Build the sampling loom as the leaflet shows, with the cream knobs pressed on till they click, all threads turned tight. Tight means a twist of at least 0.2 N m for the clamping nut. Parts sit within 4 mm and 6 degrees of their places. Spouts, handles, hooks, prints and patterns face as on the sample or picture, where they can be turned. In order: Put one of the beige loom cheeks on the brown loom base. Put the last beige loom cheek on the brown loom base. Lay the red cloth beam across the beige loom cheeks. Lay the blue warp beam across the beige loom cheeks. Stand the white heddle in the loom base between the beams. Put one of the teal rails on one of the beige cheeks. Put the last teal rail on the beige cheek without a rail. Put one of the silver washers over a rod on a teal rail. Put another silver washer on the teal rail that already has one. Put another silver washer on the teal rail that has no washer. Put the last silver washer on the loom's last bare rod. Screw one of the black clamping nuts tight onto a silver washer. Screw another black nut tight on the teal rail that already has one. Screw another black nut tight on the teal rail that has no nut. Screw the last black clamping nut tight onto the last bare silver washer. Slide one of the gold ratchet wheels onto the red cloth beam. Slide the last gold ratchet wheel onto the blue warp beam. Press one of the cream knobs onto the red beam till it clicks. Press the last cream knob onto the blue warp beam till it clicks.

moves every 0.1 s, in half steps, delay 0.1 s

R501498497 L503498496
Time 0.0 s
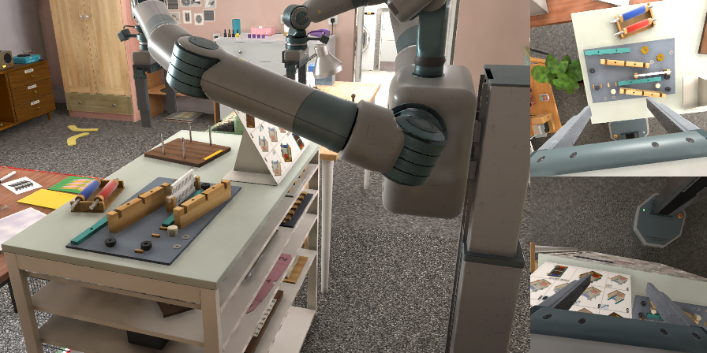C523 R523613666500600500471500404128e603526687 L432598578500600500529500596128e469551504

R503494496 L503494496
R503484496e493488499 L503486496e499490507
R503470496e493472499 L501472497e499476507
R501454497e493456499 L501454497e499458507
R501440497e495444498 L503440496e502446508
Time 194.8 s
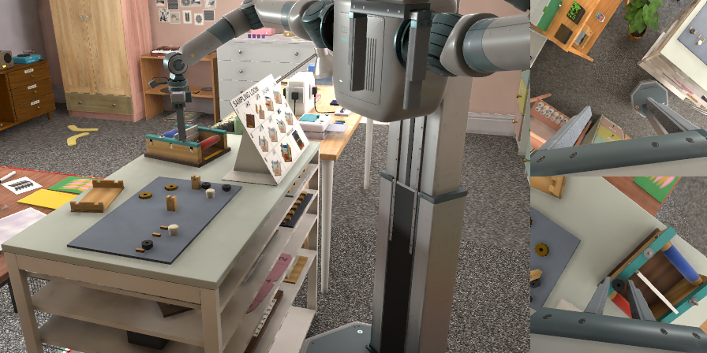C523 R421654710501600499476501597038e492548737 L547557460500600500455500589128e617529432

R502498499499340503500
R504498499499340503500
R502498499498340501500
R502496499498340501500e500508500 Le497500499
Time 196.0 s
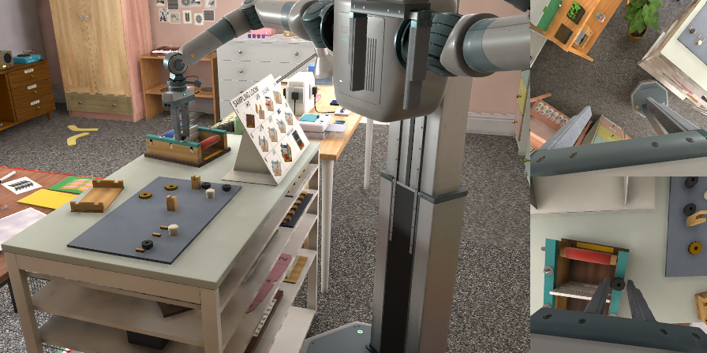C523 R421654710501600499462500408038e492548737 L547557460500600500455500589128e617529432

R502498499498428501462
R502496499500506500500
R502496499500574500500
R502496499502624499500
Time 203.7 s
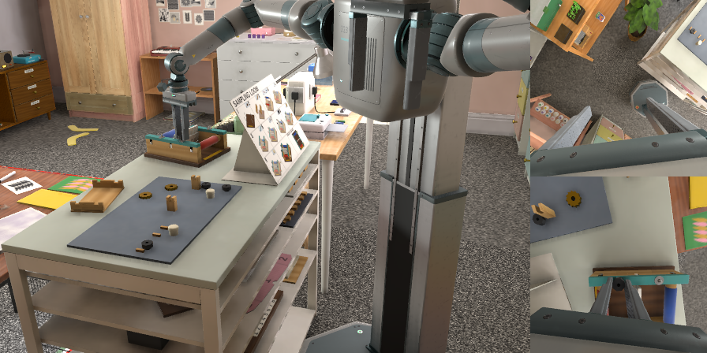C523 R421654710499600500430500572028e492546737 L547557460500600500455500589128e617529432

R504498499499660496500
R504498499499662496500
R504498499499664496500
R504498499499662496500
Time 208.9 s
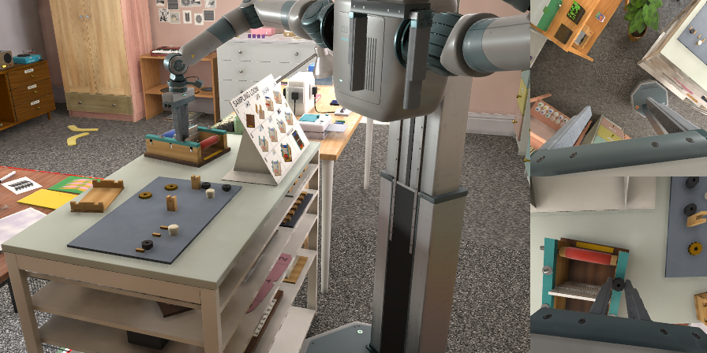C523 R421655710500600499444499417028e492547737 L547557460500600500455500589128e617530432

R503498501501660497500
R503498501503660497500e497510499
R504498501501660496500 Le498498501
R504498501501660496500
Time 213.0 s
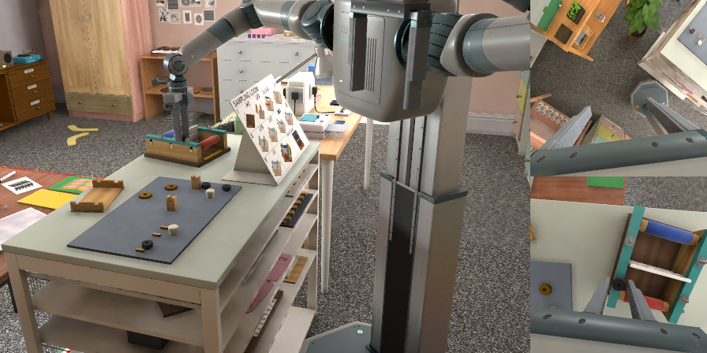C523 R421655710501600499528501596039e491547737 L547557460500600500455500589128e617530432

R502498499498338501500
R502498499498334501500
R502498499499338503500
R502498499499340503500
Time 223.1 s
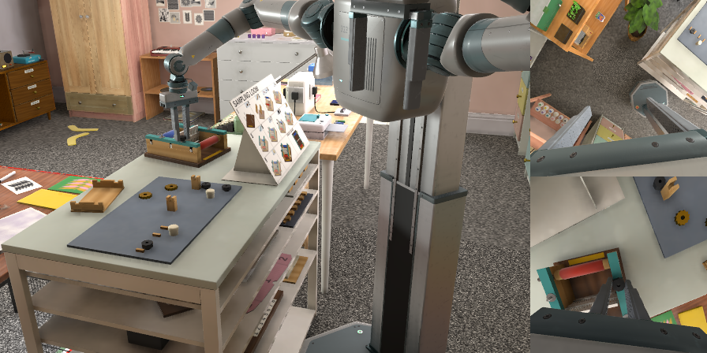C523 R421655709500600499420499440028e492547737 L547557460500600500455500589128e617530432

hold
hold
hold
hold
R503498501500504500511
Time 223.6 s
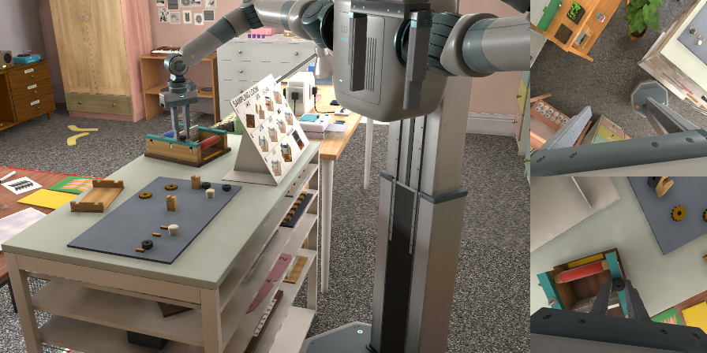C523 R421655710500600499418499443028e492547737 L547557460500600500455500589128e617530432

hold
hold
hold
hold
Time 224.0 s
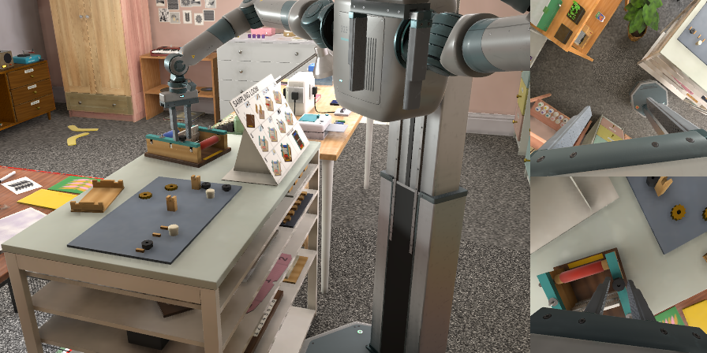C523 R421655710500600499417499445039e492547737 L547557460500600500455500589128e617530432

hold
R504476499500498500500
R504454492500496500500
R503438461500492500500
R505440424500486500500
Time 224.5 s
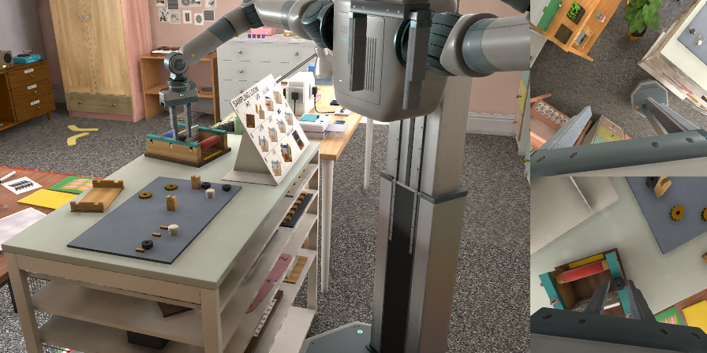C523 R421653710500600499417499444039e492546737 L547557460500600500455500589128e617530432

R509456385500484500500
R508476359500484500495
R511492348500486500500
R511502344500486500500
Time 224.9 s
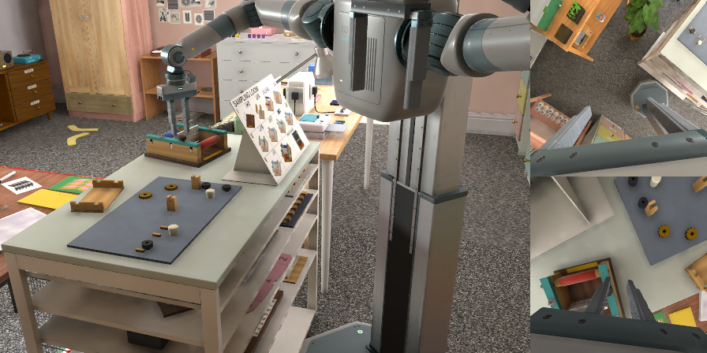C523 R422646696500600499421499438034e491547737 L547557460500600500455500589128e617530432

R511506344500486500500
R511508342500484500500
R511508342500484500500e421562436
R511508342500484500500
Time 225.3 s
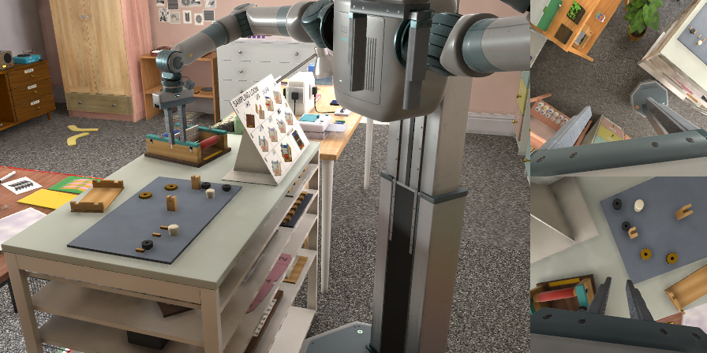C523 R423646672500600499426500433034e482556731 L547557460500600500455500589128e617530432

R511508342500484500500
R511506342501484502500
R513506341501484502500
R511506344500484500500
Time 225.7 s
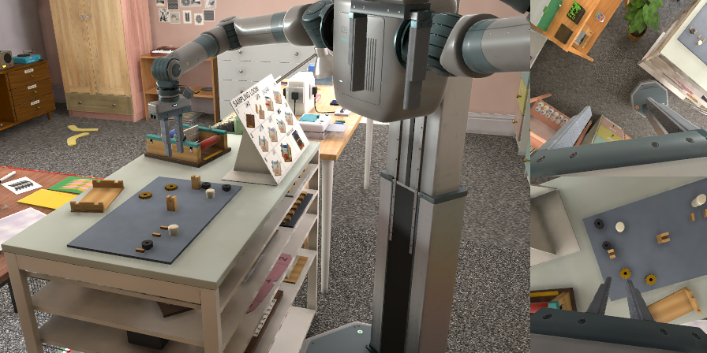C523 R425648648500600500432500427034e469565719 L547557460500600500455500589128e617530432

R511506344500484500500
R511508344500484500500
R511508344500484500500
R511508342498484501500
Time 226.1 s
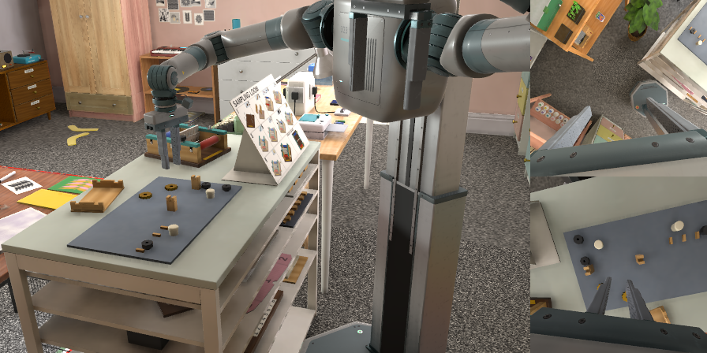C523 R426649624501600500438500421034e457574703 L547557460500600500455500589128e617530432

R511508342498486501500e441538362
R511508342499486503500
R511506344501484502500
R511508344501484502500
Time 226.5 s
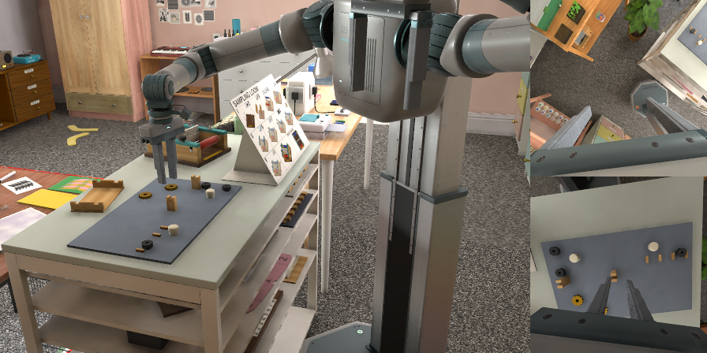C523 R427651600500600500445500417034e448581683 L547557460500600500455500589128e617530432

R510508344500484500500
R510510344498484501500
R510518346498484501500
R510528353499484503500
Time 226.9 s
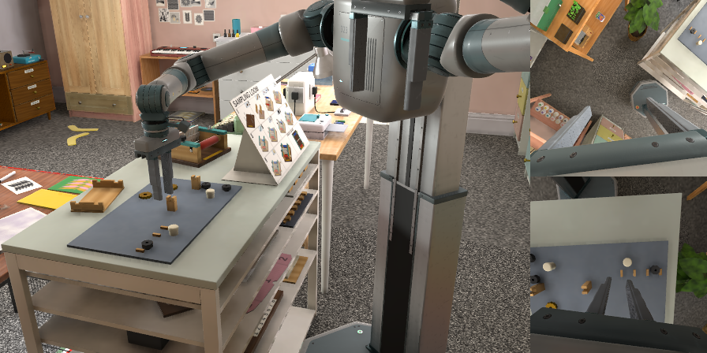C523 R429652576500600501452501412034e443585660 L547558460500600500455500589128e617530432

R509548374499484503500
R508564402499484503500
R505566441498488501500
R503556472498492501500
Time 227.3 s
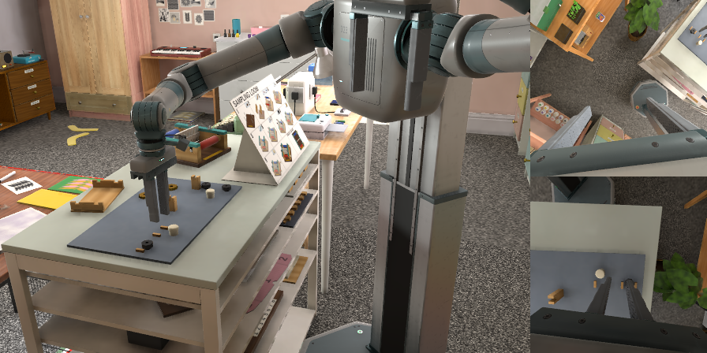C523 R430658555500600501460501409034e443588639 L547558459500600500455500589128e617530432

R501540491
R502526499
hold
hold
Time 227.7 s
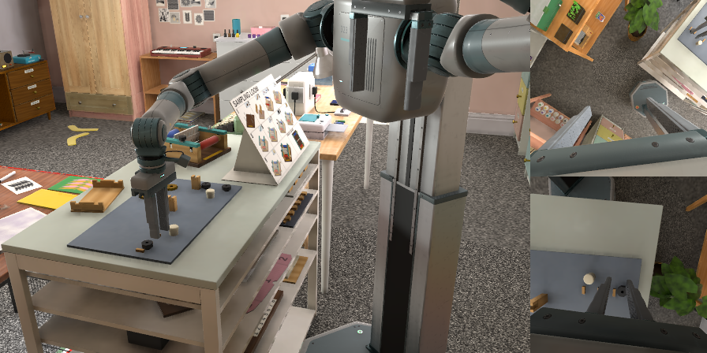C523 R430666551500600500463500407034e444592635 L547557460500600500455500589128e617530432

hold
hold
hold
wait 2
R499498504
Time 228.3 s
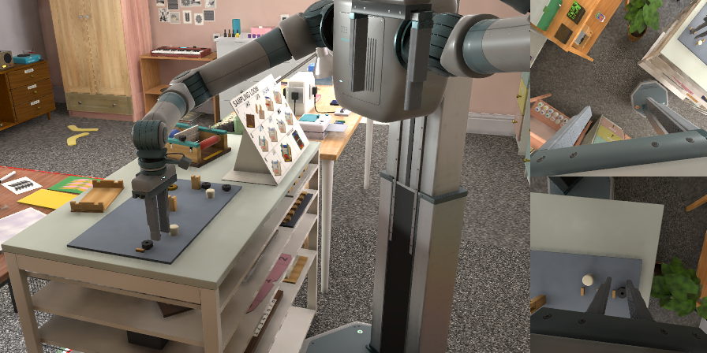C523 R430667551500600500463500407034e444592635 L547558460500600500455500589128e617530432

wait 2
R487504505
R472510504500504500500
R452518502500506500500
R445522500500508500500
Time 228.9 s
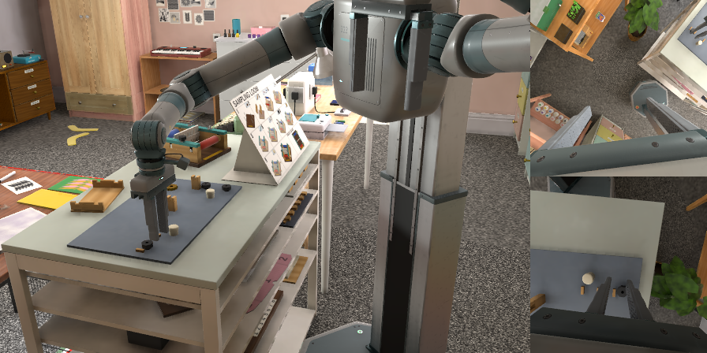C523 R429668551500600500463500407034e444592635 L547558460500600500455500589128e617530432

R454526501500508500500
R469526502
R484524503
R495518504
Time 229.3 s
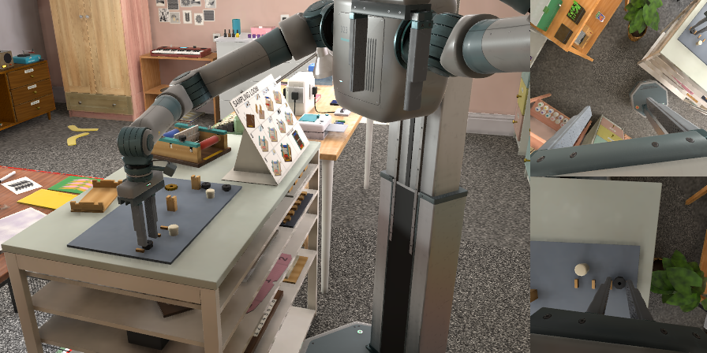C523 R421672551500600500459501409034e445592632 L547558459500600500455500589128e617530432

R499512503
hold
hold
R501498502500500500466
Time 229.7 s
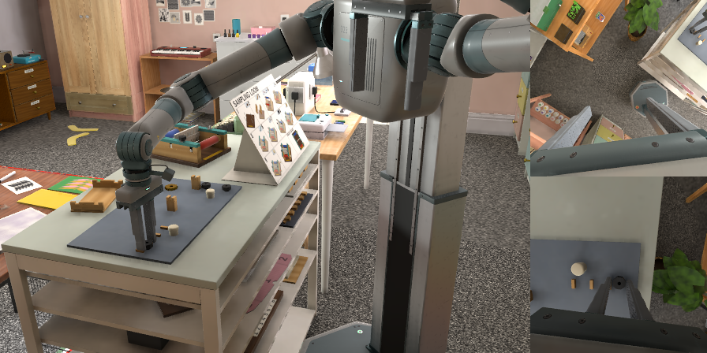C523 R421674551500600500458500409034e445593632 L547557460500600500455500589128e617530432

hold
hold
hold
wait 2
R501478502
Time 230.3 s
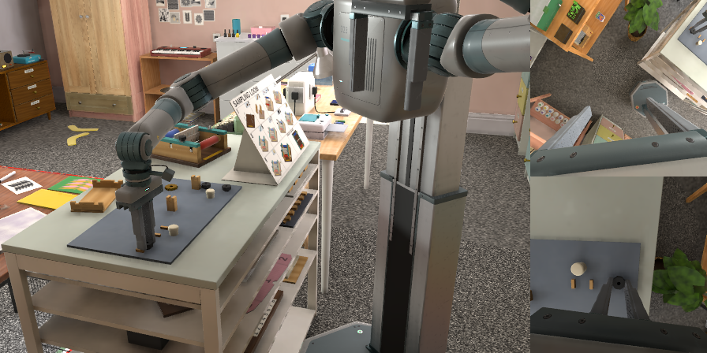C523 R421674551500600501458501409026e445593632 L547558460500600500455500589128e617530432

R500454506
R498424524
R496406548500502500500
R491410584
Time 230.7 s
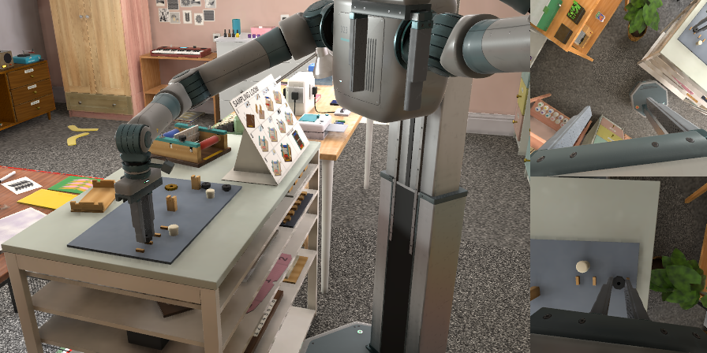C523 R420668552500600500458500409026e444591633 L547558459500600500455500589128e617530432

R489426614
R486450636501502497500
R483466648
R482474650
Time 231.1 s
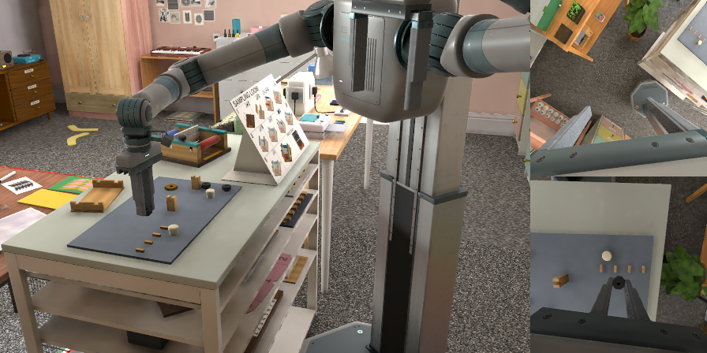C523 R418657568500600500457500410026e441585648 L547557460500600500455499589128e617530432

R483480652499502498500
R483482652
R483484654500504500500
R485484653
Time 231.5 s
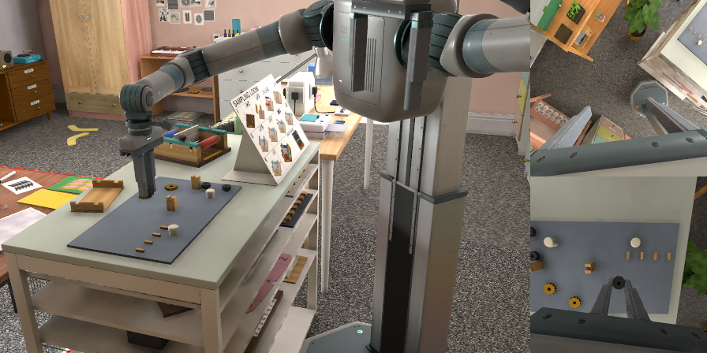C523 R415654591500600500457500410026e444581669 L547557460500600500455499589128e617530432

R483482654502502499500
R483482652
R483482652502502499500
R485484651
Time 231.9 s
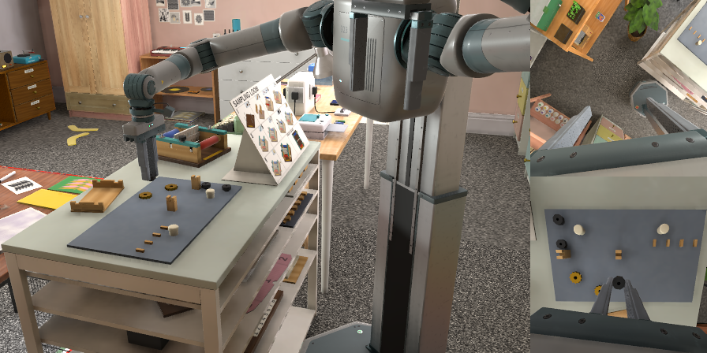C523 R413651614500600500456500410026e449577688 L547557460500600500455500589128e617530432

R483482652
R483482652500502500500
R482482650500502500500
R483482652502502499500
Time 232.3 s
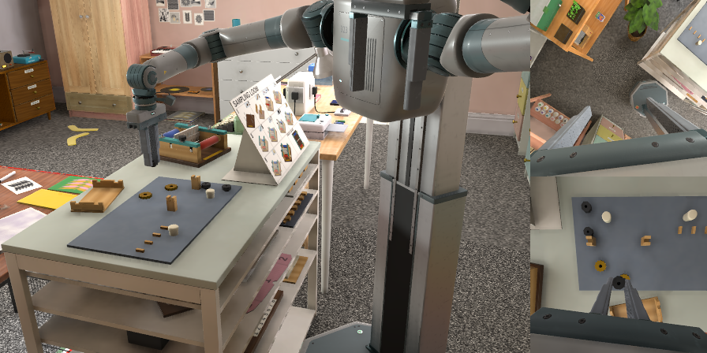C523 R410649637500600500455501411026e457571704 L547557460500600500455500589128e617530432

R485482651502502499500
R483482652
R483482652500502500500
R483482652
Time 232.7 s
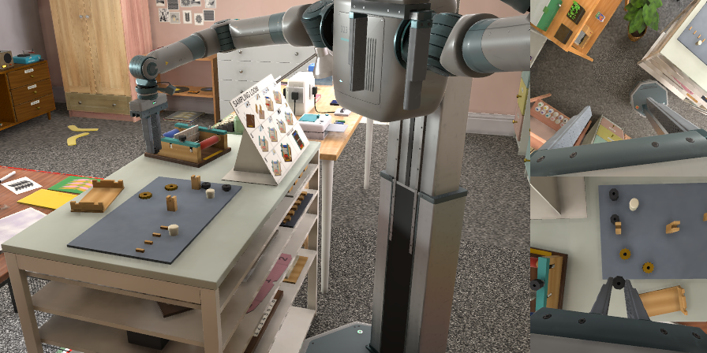C523 R407647660501600501454501411026e466565716 L547557460500600500455500589128e617530432

R485482651500502500500
R485482651503502501500
R482482650503504501500
R484482649
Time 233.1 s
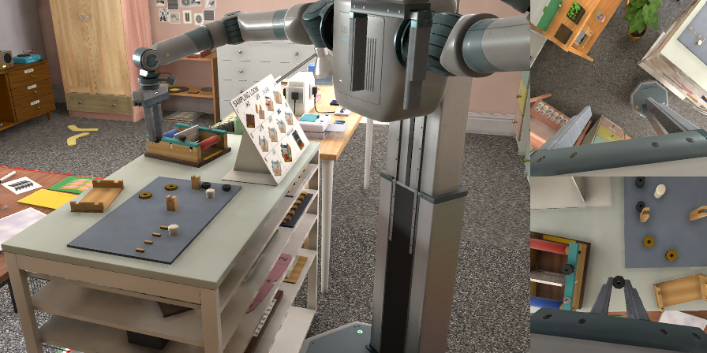C523 R404644683501600501453501412026e474559724 L547557460500600500455500589128e617530432

R483482648
R484486649
R483494648
R486514632502502499500
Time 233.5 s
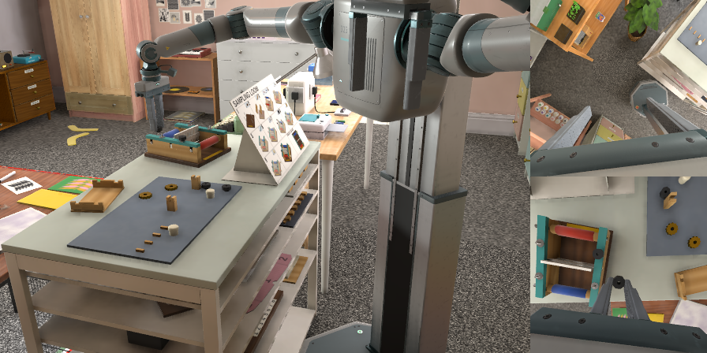C523 R401642705501600501452501412026e479556729 L547557460500600500455500589128e617530432

R489532610
R493542572
R497540539503502501500
R501530515
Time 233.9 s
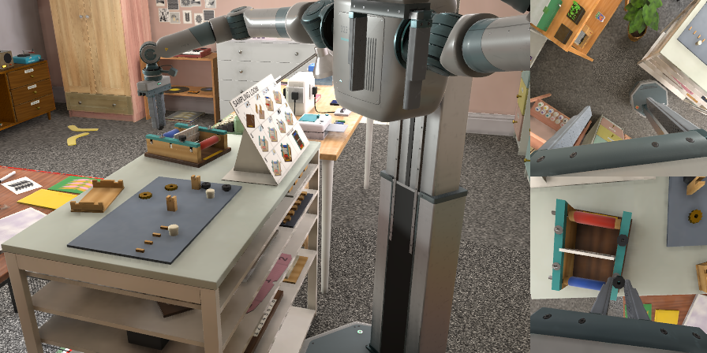C523 R399647721502600501451502413026e480556729 L547557460500600500455500589128e617530432

R503520503
hold
hold
hold
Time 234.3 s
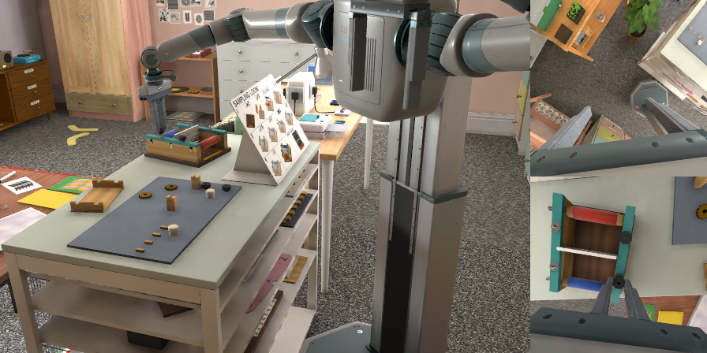C523 R399651722501600502451502413026e479558729 L547557460500600500455500589128e617530432

R502498499498500501500
hold
hold
hold
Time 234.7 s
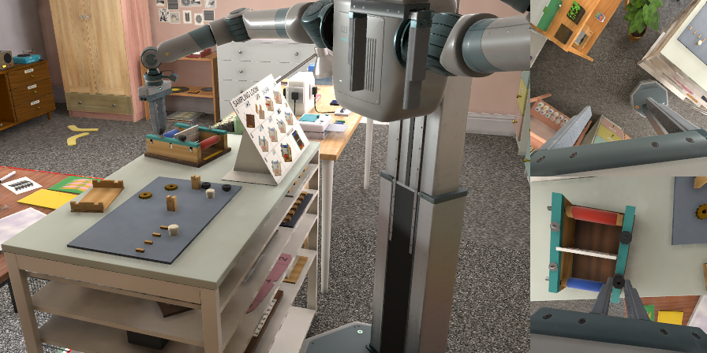C523 R399651722501600501451502413026e479558729 L547557460500600500455500589128e617530432

hold
hold
R504496499
R503496497
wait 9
R506500500
R509502501
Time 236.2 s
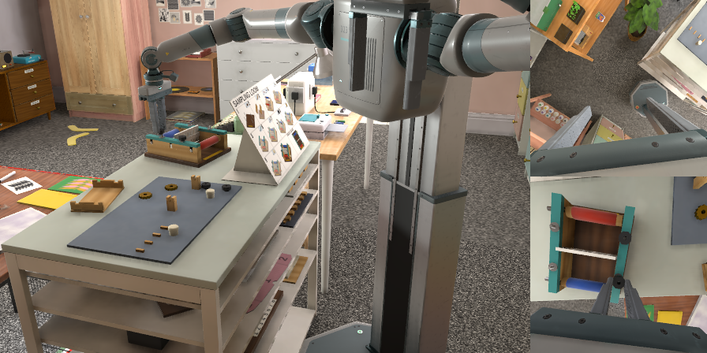C523 R399651722501600501451502413026e479557729 L547557460500600500455500589128e617530432

R509506501
R507510502
R504514501
R503514501
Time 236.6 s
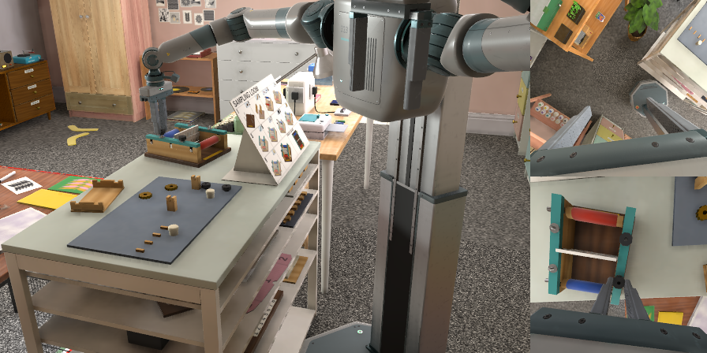C523 R400652722501600501451501413026e480557729 L547557460500600500455500589128e617530432

hold
hold
hold
hold
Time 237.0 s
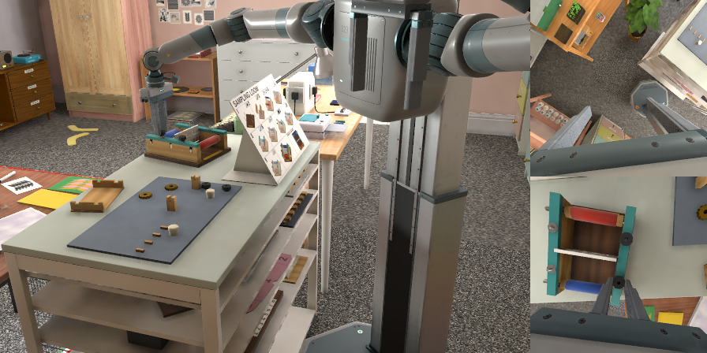C523 R400652722501600501451501413026e480558729 L547557460500600500455500589128e617530432

R501500502500500500500
hold
hold
hold
R503498501
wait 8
R502498499500500500512
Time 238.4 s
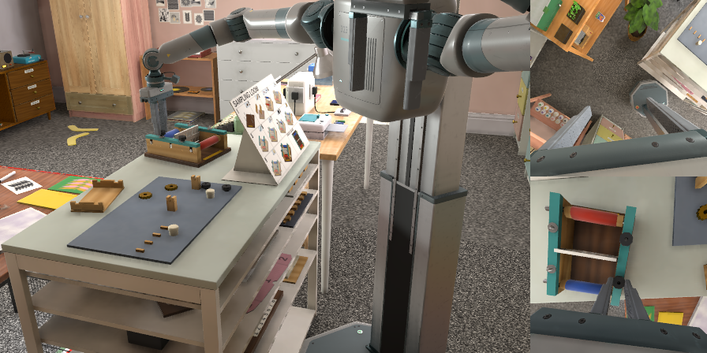C523 R400652722501600501451501413026e480558729 L547557460500600500455500589128e617530432

hold
hold
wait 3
R506500498
R508502497499500503462
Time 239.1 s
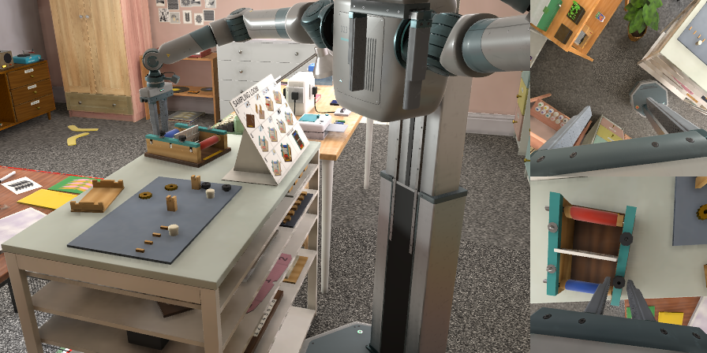C523 R400653722501600501451501413038e480558729 L547557460500600500455500589128e617530432

R508504497
hold
R506502498
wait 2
R506502498500542500500
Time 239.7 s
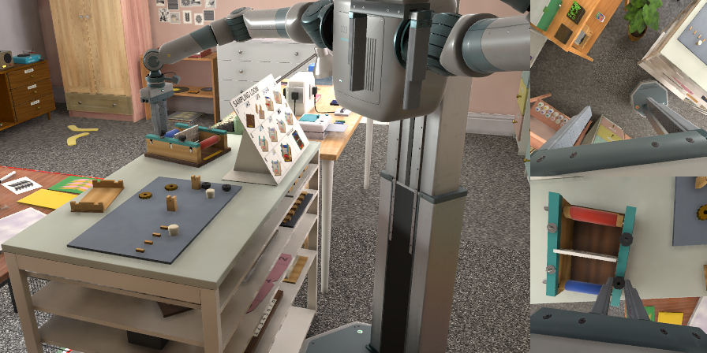C523 R400653722500600500451501413026e480557730 L547557460500600500455500589128e617530432

R506502498500586500500
R506502498500626500500
R504502499501644502500
R504502499501650502500
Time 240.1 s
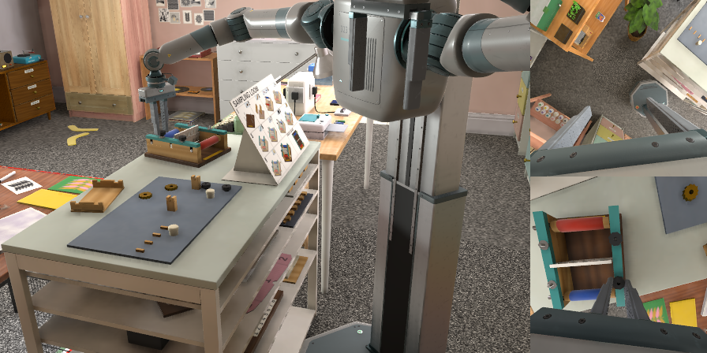C523 R400653722501600500426501433026e480557730 L547557460500600500455500589128e617530432

R504502499501652502500
R503502497501652502500
R503502497501652502500
R501502497501652502500
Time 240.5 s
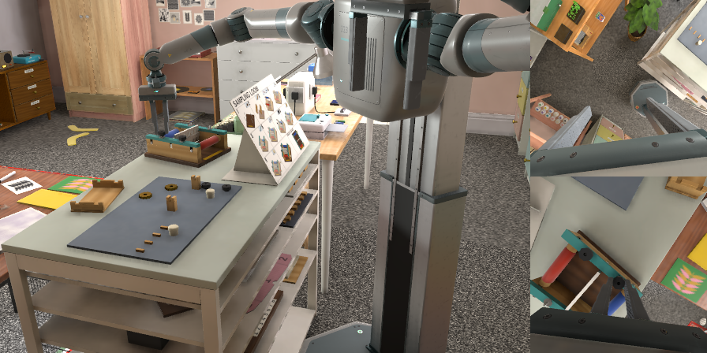C523 R401653722501600500400501505026e481557730 L547557460500600500455500589128e617530432

R501502497503652501500
R501502497503652501500
R499502498502652499500
R499502498502652499500
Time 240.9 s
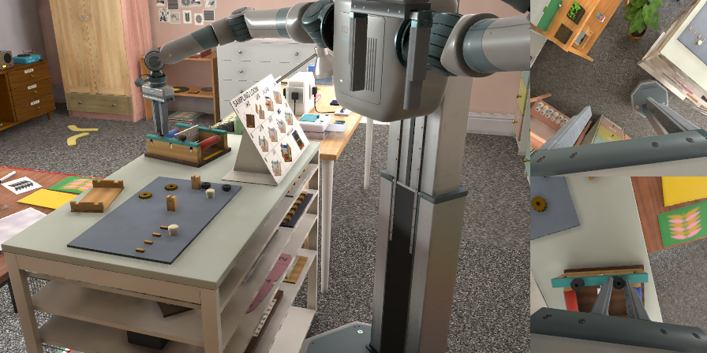C523 R401653722500600500433501574026e481557730 L547557460500600500455500589128e617530432

R500502500502652499500
R500502500502652499500
R498502501502654499500
R498502501502654499500
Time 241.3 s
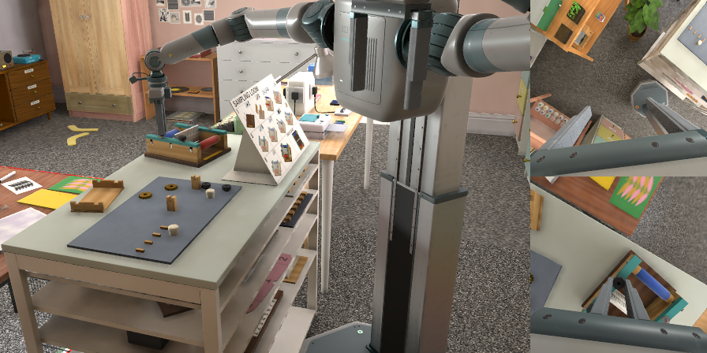C523 R401653722500600499505501600026e481558730 L547557460500600500455500589128e617530432

R499502503502654499500
R501502502502652499500
R501502502502652499500
R501502502502652499500
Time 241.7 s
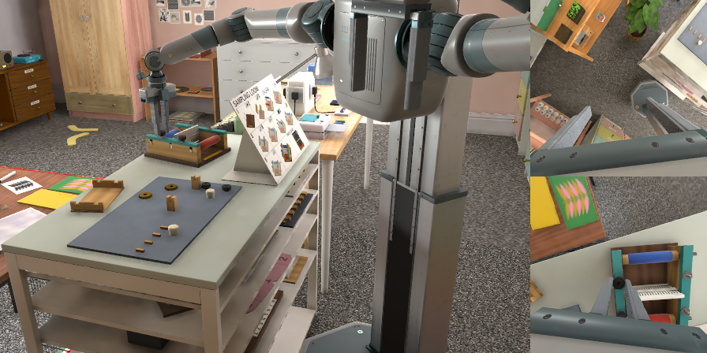C523 R401653721500600500575501566026e481558730 L547557460500600500455500589128e617530432

R501502504502652499500
R501502504502652499500e497498497
R503502503500652500500
R503502503500654500500
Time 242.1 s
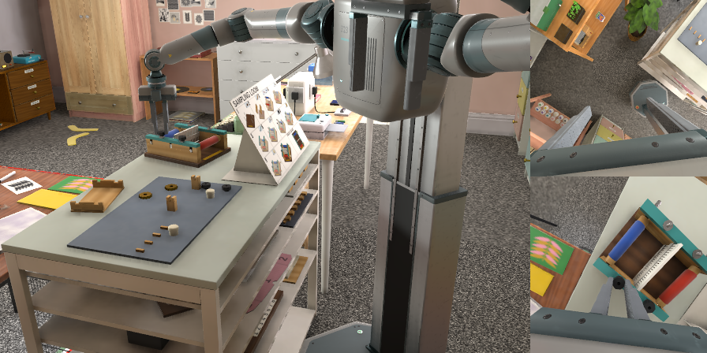C523 R400653721500600500600500493026e481558730 L547557460500600500455500589128e617530432

R503502503499648498500
R505502502499616498500
R505502502499576498500
R505502502500540500500
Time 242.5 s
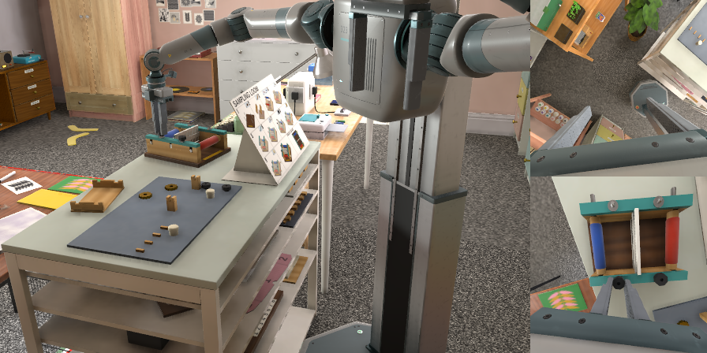C523 R400653722500600500568500426026e481557730 L547557460500600500455500589128e617530432

hold
hold
hold
hold
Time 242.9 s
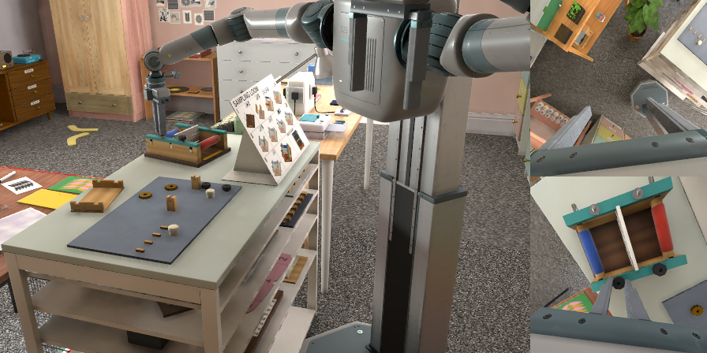C523 R400653722500600500554500416026e481557730 L547557460500600500455500589128e617530432

hold
R503498501
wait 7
R504500501500456500512
R505502502499410498500
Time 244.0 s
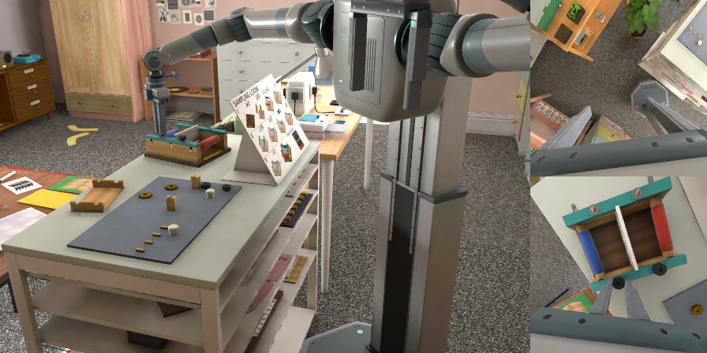C523 R400653722500600500554500416026e481557730 L547557460500600500455500589128e617530432

R504502501499370498500
R504500501500352500500
R504498499500346500500
R504498499500342500500
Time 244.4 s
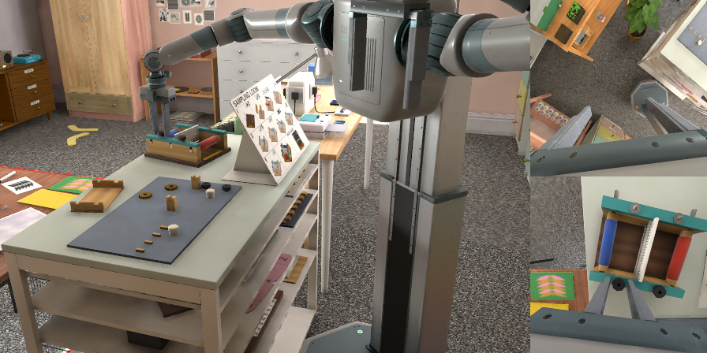C523 R400654722500600500593500464038e480558730 L547557460500600500455500589128e617530432

R504496499500340500500
R502498499500340500500
R502498499500340500500
R502498499500340500500
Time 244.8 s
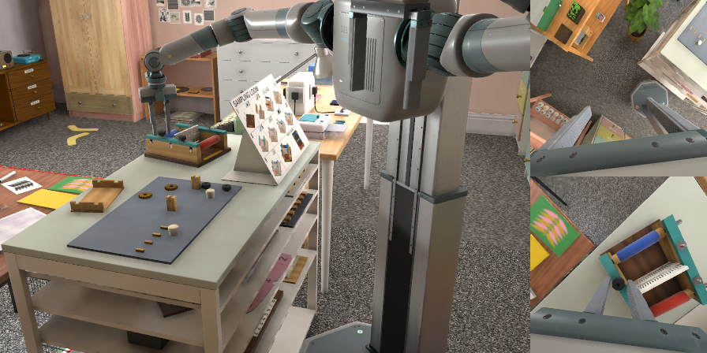C523 R400653722500600500589500545038e481558730 L547557460500600500455500589128e617530432

R502498499500340500500
R502498499500340500500
R502498499498340501500
R502496499498340501500
